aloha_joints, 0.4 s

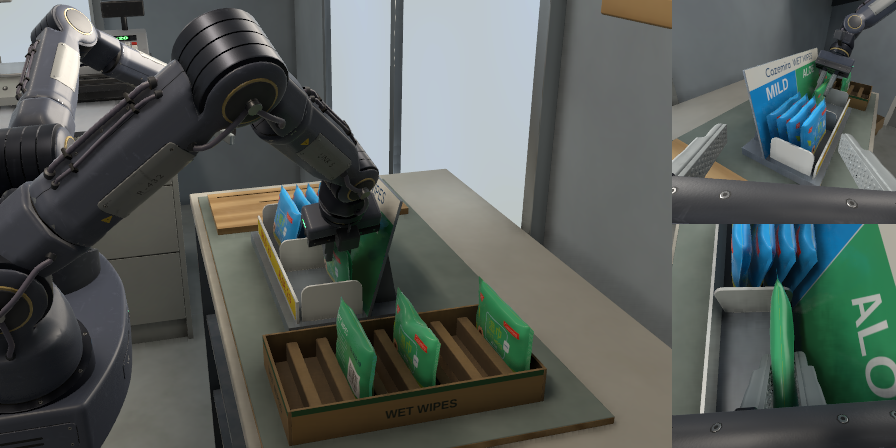R joints -4 50 20 93 -2 30 104, 508 66 106, 8 59 -81, 99 2 11, 19. L joints 79 45 40 72 32 88 61, 441 456 203, 46 -87 -19, -88 -47 0, 110. Torso joints 505. Base. Camera 234 -1009 611, 23 90 -38, 97 -25 -2
[1.380, 0.787, 0.701, 1.258, 0.558, 1.538, 1.058, 1.00, -0.078, 0.873, 0.341, 1.616, -0.030, 0.521, 1.809, 0.18, 0.505, 0.000, 0.000, 0.000]

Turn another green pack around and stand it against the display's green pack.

[1.380, 0.787, 0.701, 1.258, 0.558, 1.538, 1.058, 1.00, -0.081, 0.851, 0.341, 1.646, -0.042, 0.466, 1.795, 0.20, 0.505, 0.000, 0.000, 0.000]
